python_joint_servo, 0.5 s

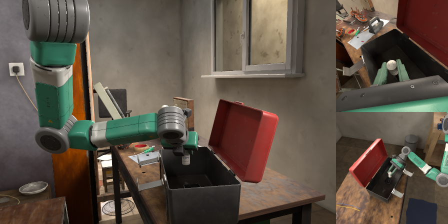R joints -17 37 129 127 25 -94 99, 169 -371 168, 66 -47 -59, -58 -82 0, 26. Torso joints 215. Base. Camera -638 -32 429, 94 -32 -14, -33 -94 -3
arm.servo_j([-0.303, 0.653, 2.247, 2.217, 0.442, -1.646, 1.733])
arm.gripper.move(0.026)
torso.move(0.215)
base.move(0.000, 0.000, 0.000)

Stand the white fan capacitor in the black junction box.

arm.servo_j([-0.230, 0.570, 2.233, 1.929, 0.500, -1.468, 1.626])
arm.gripper.move(0.020)
torso.move(0.216)
